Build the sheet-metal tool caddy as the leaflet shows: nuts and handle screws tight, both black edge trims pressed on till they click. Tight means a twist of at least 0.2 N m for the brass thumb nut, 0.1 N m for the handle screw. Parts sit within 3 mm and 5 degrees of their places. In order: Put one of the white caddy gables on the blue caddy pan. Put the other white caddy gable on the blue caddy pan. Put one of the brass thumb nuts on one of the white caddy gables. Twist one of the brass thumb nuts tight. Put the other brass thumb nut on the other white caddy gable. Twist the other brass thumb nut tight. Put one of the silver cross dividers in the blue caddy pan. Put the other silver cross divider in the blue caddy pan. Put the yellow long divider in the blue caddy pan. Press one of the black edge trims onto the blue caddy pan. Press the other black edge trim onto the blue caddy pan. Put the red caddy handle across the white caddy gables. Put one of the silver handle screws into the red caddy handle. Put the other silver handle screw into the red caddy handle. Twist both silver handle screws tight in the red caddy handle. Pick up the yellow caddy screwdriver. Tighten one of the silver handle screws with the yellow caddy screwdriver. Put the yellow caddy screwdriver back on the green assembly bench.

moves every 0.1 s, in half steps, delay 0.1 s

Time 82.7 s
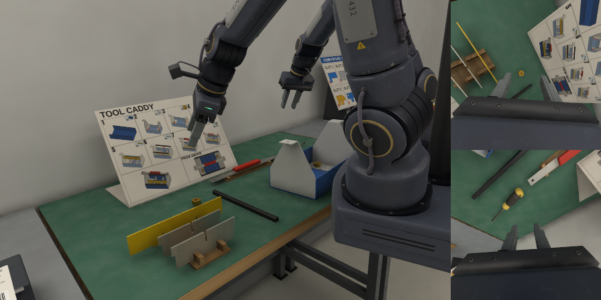C518 R550553542476590536403478489031e578461455 L472551437457587526491468594058e536455371

R488486536487548532500
R492488531488542528500
R493490525489534524500
R495494517493524517500e489504511
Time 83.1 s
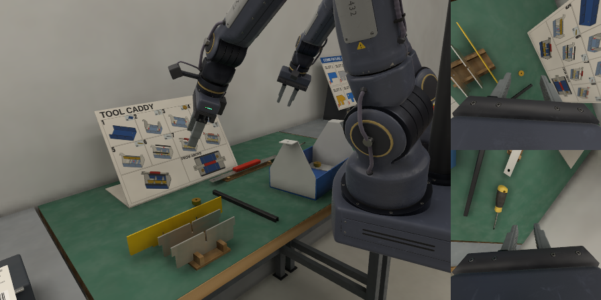C518 R548551550469587538412458523031e576461460 L472551437457587526491468594058e536455371

R498496508496512507500
hold
hold
R502500499502500501500
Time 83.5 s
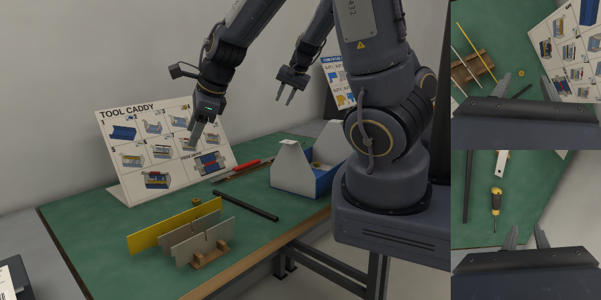C518 R547551551468587538415456529031e575462460 L472551437457587526491468594058e536455371

hold
hold
R502498501 B499500499
B493499490
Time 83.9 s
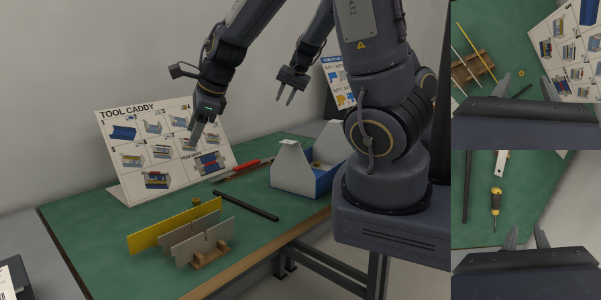C518 R547551551468586539415456529031e575462460 L472551437457587526491468594058e536455371

B481497474
B468496457
L509494498499500502500 B459496445
B456496440
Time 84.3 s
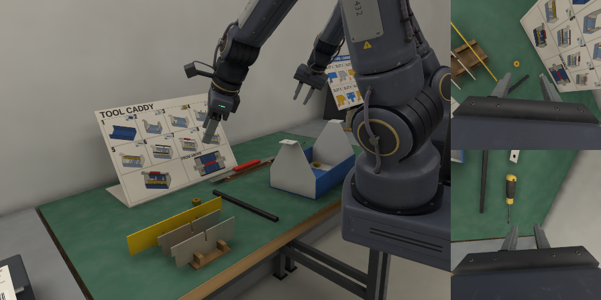C518 R575551550473586542419456539031e592462457 L487550447461587531503468595058e543455373

B457496442
B464496450
B474497463
B488499483
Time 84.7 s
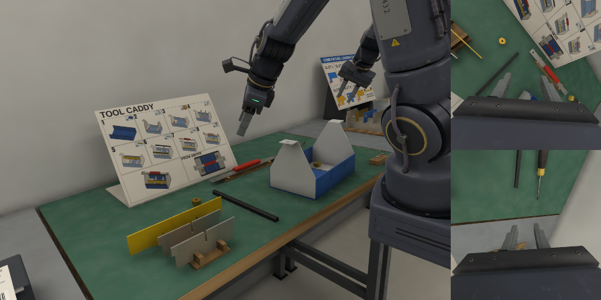C518 R610551545479586546426455550031e612462451 L507550456465587536517468593058e550455376

hold
hold
hold
R505498497
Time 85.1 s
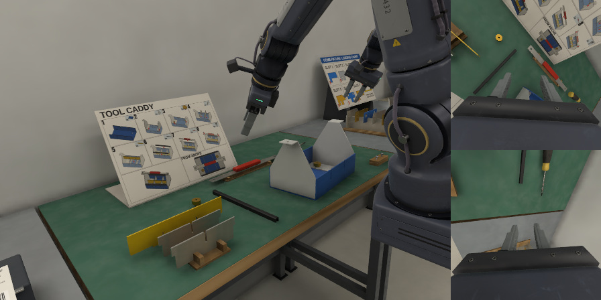C518 R610551545480587546426456551031e612462451 L507551457466587536517468593058e551455376

hold
hold
hold
L488522497496498499488
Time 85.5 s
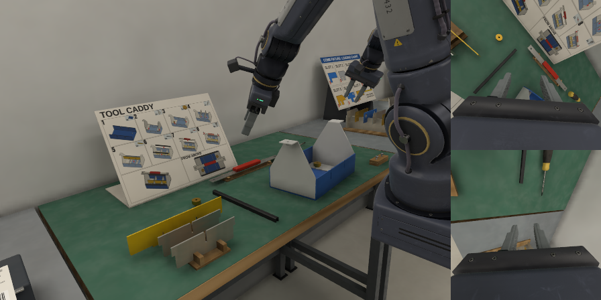C518 R611551545480586546426456551031e613462451 L507551457466587536517468593058e551455376

R501500498499500502500 L471548492490496499500
L449570488484494498500
L433582486480492497500
R502498499 L422588481478490498500
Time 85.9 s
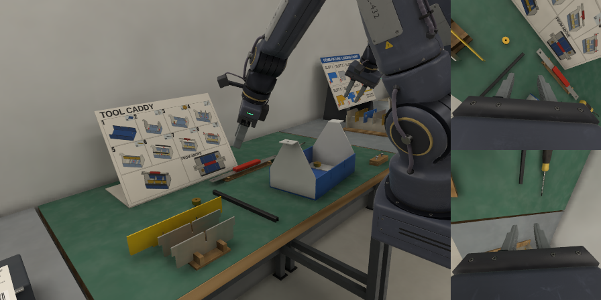C518 R610551545479586546426455551031e613462451 L496565455466591525513478597046e543459389

L418588480478492498500
L422584481480492499500
L430584483479492501500
L448570486483492502500
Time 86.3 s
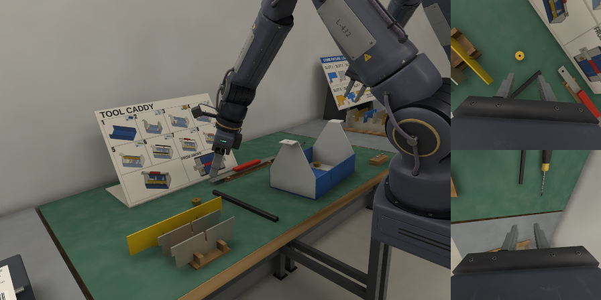C518 R610551545479586546426455551031e613462451 L479585451466594507506495600046e530471405

L467548491489494501500
L485522496496498501500
hold
L502498499
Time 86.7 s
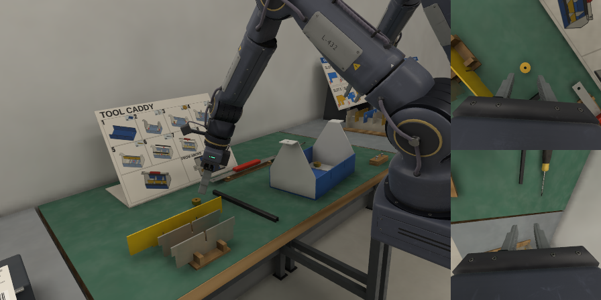C518 R610551545479586546426455551031e613462451 L474591450466594501504500600046e526476410

hold
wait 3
L502498501
L504496501
hold
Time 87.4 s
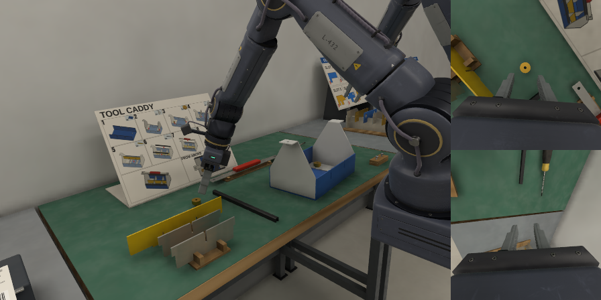C518 R610551545479586546426455551031e613462451 L475591451466594502504500600046e527476410

hold
hold
L488512497500500500492
L478526496
L478534496498498499500
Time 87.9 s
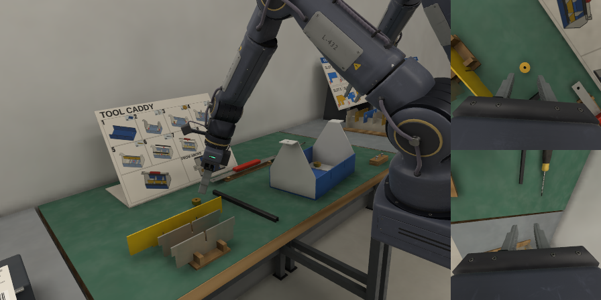C518 R611551545479586546426455551031e613462451 L473593450466594501504500600046e525479411

L482530497
L486528498
L492524500
L496512499
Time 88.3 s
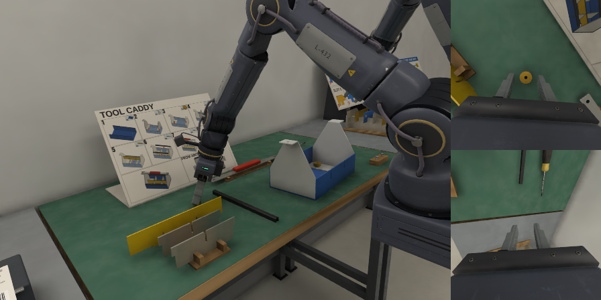C518 R610551545479586546426455551031e613462451 L469600450466594500503501600046e521484414

hold
hold
L502498499502500501462
hold
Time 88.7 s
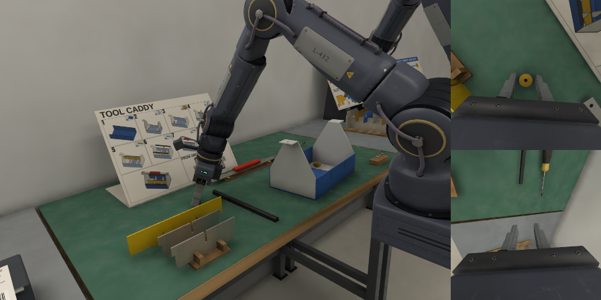C518 R611551545479586546426455551031e613462451 L468601450466594501503500600031e521484414

hold
hold
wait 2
L502474501
L504448501
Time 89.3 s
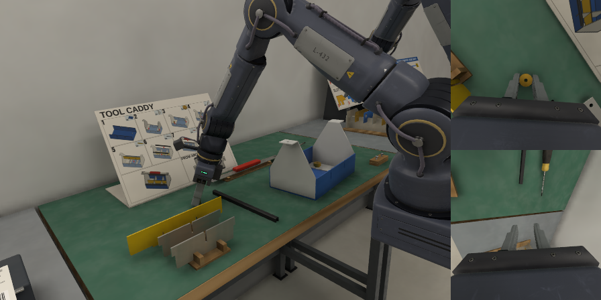C518 R610551545479586546426455551031e613462451 L469601450466594501503500600025e522483413

L518432503500496500500
L534428505501490498500
L555422511499482498500
L573416515499476498500
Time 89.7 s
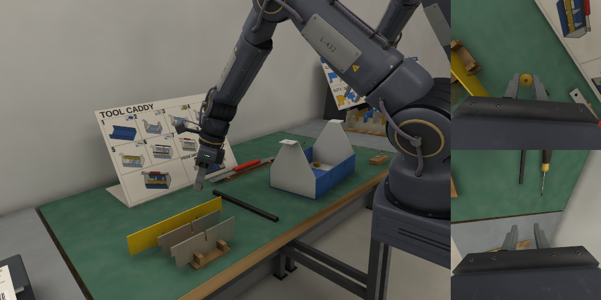C518 R610551545479586546426455551031e613462451 L473586451467594500498500600025e529473408

L584416518501474496500
L588416518501472496500
L592418519499472498500
L592424519499474498500
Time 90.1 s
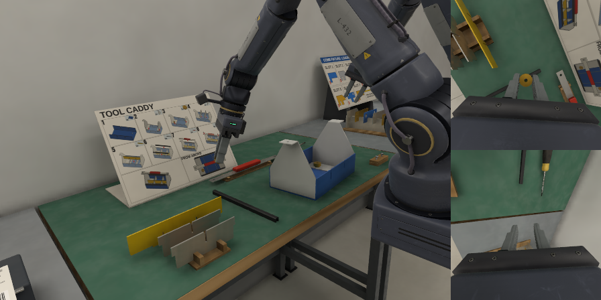C518 R611551545479586546426455551031e613462451 L491568455469595494478499598025e541463404

L596428522499472498500
L600434521499472498500e548478498
L608444523500472500500
L612458524498472499500
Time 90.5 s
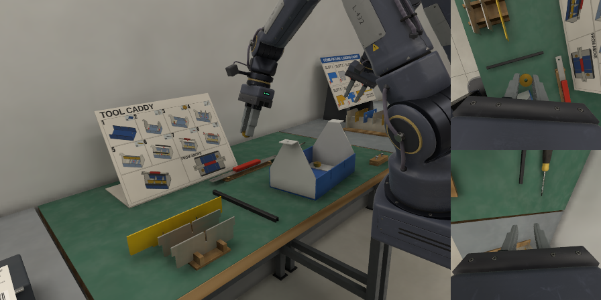C518 R611551545479586546426455551031e613462451 L512553459472595487459500591025e552458402

L616480525498472499500
L616504525498472499500
L610534523498472501500
L598560520498472501500
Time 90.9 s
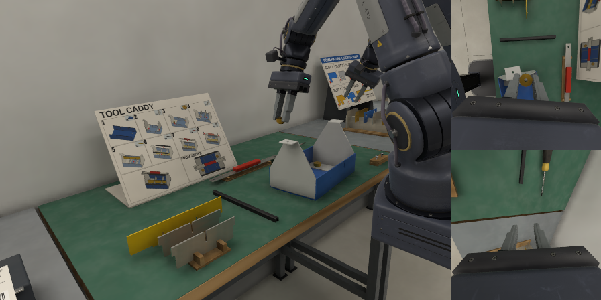C518 R611551545479586546426455551031e613462451 L537551464475595481441501580025e560458409

L585580516499472502500
L569592512499474502500
L548588507500478500500
L529576500500482500500
